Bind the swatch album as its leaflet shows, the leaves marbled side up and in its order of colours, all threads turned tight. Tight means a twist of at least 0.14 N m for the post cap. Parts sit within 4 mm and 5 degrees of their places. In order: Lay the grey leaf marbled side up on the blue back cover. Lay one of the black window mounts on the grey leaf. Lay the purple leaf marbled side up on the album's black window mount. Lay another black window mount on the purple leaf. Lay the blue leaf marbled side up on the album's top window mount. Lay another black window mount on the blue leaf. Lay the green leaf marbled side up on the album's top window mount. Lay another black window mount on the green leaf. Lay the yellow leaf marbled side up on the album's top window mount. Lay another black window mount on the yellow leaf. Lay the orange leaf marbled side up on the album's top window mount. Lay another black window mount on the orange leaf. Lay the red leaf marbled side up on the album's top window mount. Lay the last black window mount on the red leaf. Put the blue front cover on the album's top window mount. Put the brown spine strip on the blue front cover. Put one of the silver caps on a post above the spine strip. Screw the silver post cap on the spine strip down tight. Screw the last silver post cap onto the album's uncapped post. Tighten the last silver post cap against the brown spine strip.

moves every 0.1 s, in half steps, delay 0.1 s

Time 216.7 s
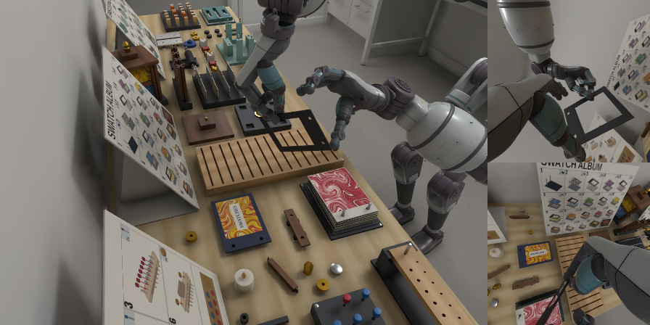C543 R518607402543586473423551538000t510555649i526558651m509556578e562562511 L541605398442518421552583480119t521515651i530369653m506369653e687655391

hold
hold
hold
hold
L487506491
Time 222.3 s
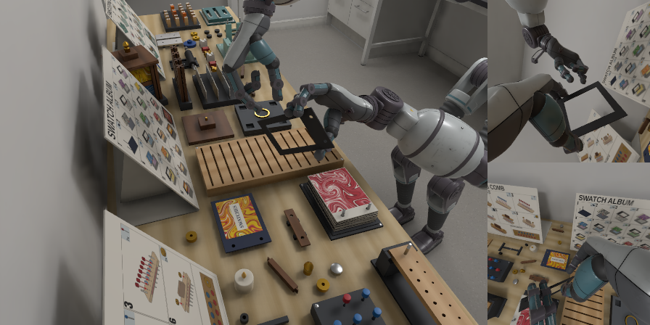C543 R511598411547582468412542479020t521530653i522586655m509554593e555569538 L536610390442527423555582487097t521501653i530382655m506385655e685653389

R487516595496498507500e490520604 L520514490528504483500
R510526594495498513500t500498500 L520514490528504483500
R534536588496498522500 L521512488528504483500
R549544581495496526500 L521514488528504481500
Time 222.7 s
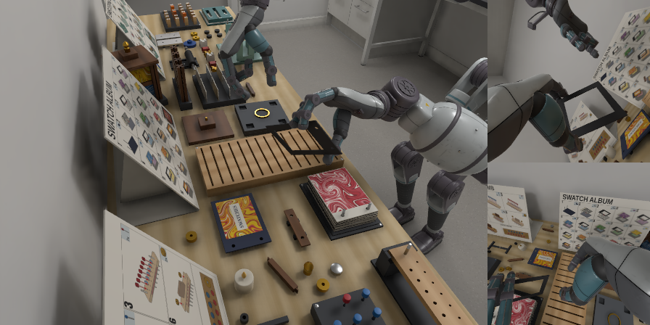C543 R511604431537586465408531477027t521525653i522591655m509554593e554575563 L540614388444549433565576501097t521501653i530382655m506385655e687650385

R556546576493496525500 L521512486528504481500
R556548576493496525500e523530612 L521514488528504483500
R551548571493496523500e526522605 L519516487528504483500
R546542566494496521500 L519516485528504481500
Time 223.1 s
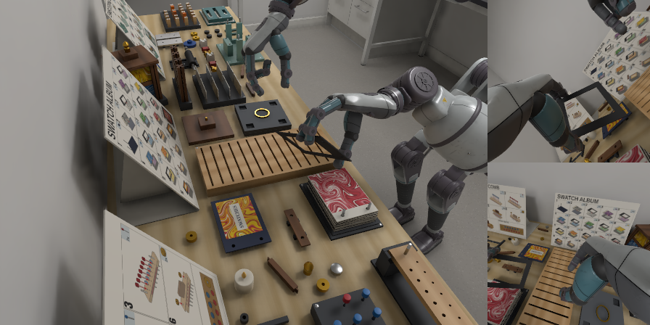C543 R522614447520590461404510474027t521525653i522591655m509554593e558582589 L545618386450569447575565514097t521501653i530382655m506385655e689647381

R539534552497498516500 L519516485528504481500
R526522532498498510500 L519516485528504483500e507478477
R513512515499498504500 L520516483528504483500e509478477
R503506505 L518516483530504483500e506480481
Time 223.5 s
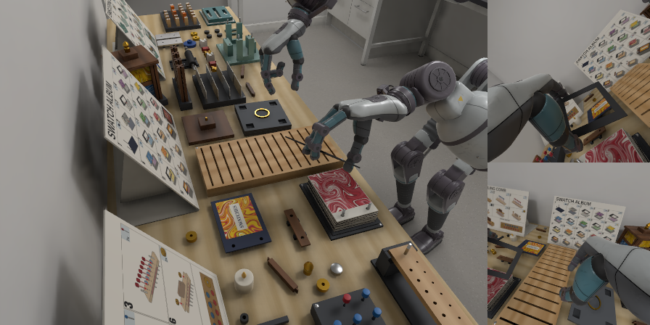C543 R528619455512591460404500472027t521525653i522591655m509554593e563585600 L549622384457582462582553522097t521501653i530382655m506385655e691642376

R500502500500500500500 L517518485530504483500
R500502500 L519518485528504481500
L519516485528504481500
L517518485528504483500
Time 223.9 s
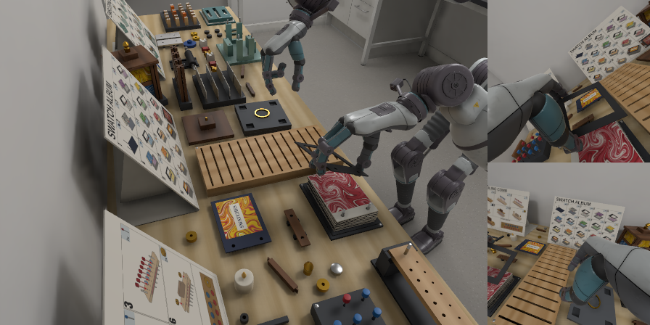C543 R528620456512591459404500472027t521525653i522591655m509554593e563585600 L554627382470594485589534530097t521501653i530382655m506385655e692639373

L518518483528504483500
R500500500 L518518483528504483500
L517518485528504483500
L519520485528504483500
